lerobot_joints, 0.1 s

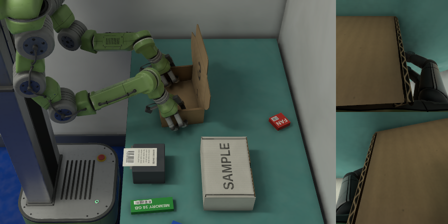R joints -13 -17 32 91 146 91 76, 534 -128 12, 51 -1 -86, 2 100 0, 17, tips 18 -17 129, 18 16 130, -18 12 129, -18 -16 129. L joints -21 -21 38 90 134 98 87, 504 108 14, 48 10 -87, -13 99 5, 6, tips 18 11 129, 18 -10 128, -18 -10 129, -18 12 129. Torso joints 702. Base. Camera 465 -1310 1355, 1 68 -74, 100 -1 0
{"right_j1.pos": -12.5, "right_j2.pos": -17.0, "right_j3.pos": 32.3, "right_j4.pos": 91.4, "right_j5.pos": 145.7, "right_j6.pos": 91.4, "right_j7.pos": 76.1, "right_grip.pos": 14, "right_thumb_x.pos": 18.1, "right_thumb_y.pos": -17.4, "right_thumb_z.pos": 128.9, "right_index_x.pos": 18.4, "right_index_y.pos": 15.8, "right_index_z.pos": 129.7, "right_middle_x.pos": -18.4, "right_middle_y.pos": 11.7, "right_middle_z.pos": 129.0, "right_ring_x.pos": -18.4, "right_ring_y.pos": -15.5, "right_ring_z.pos": 128.8, "left_j1.pos": -21.0, "left_j2.pos": -21.4, "left_j3.pos": 37.9, "left_j4.pos": 90.1, "left_j5.pos": 134.3, "left_j6.pos": 97.6, "left_j7.pos": 86.6, "left_grip.pos": 5, "left_thumb_x.pos": 18.3, "left_thumb_y.pos": 11.5, "left_thumb_z.pos": 128.6, "left_index_x.pos": 18.4, "left_index_y.pos": -10.5, "left_index_z.pos": 128.5, "left_middle_x.pos": -18.4, "left_middle_y.pos": -9.5, "left_middle_z.pos": 128.5, "left_ring_x.pos": -18.4, "left_ring_y.pos": 11.9, "left_ring_z.pos": 129.0, "t1.pos": 702.4, "forward.pos": 0.0, "left.pos": 0.0, "turn_left.pos": 0.0}

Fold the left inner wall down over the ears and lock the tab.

{"right_j1.pos": -12.4, "right_j2.pos": -16.9, "right_j3.pos": 32.3, "right_j4.pos": 91.4, "right_j5.pos": 145.9, "right_j6.pos": 91.4, "right_j7.pos": 76.0, "right_grip.pos": 14, "right_thumb_x.pos": 19.0, "right_thumb_y.pos": -17.3, "right_thumb_z.pos": 128.9, "right_index_x.pos": 18.4, "right_index_y.pos": 15.8, "right_index_z.pos": 129.3, "right_middle_x.pos": -18.4, "right_middle_y.pos": 11.1, "right_middle_z.pos": 129.0, "right_ring_x.pos": -18.4, "right_ring_y.pos": -14.9, "right_ring_z.pos": 129.1, "left_j1.pos": -21.0, "left_j2.pos": -21.3, "left_j3.pos": 37.9, "left_j4.pos": 90.0, "left_j5.pos": 134.3, "left_j6.pos": 97.7, "left_j7.pos": 86.5, "left_grip.pos": 0, "left_thumb_x.pos": 18.3, "left_thumb_y.pos": 8.6, "left_thumb_z.pos": 127.0, "left_index_x.pos": 18.4, "left_index_y.pos": -6.6, "left_index_z.pos": 126.2, "left_middle_x.pos": -18.4, "left_middle_y.pos": -5.5, "left_middle_z.pos": 125.9, "left_ring_x.pos": -18.4, "left_ring_y.pos": 5.1, "left_ring_z.pos": 126.6, "t1.pos": 702.4, "forward.pos": -0.1, "left.pos": 0.1, "turn_left.pos": 0.0}
